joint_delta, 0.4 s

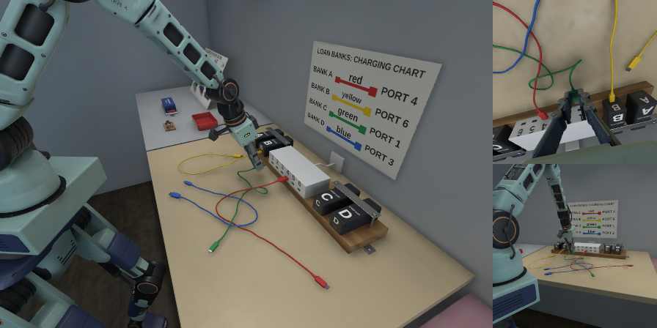R joints -18 37 13 104 -21 20 18, 549 284 915, 31 18 -93, -47 88 1, 16. Torso joints 380. Base. Camera 573 -384 1368, -7 82 -56, 100 7 -3

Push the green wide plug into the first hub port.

R496517500467501518497484
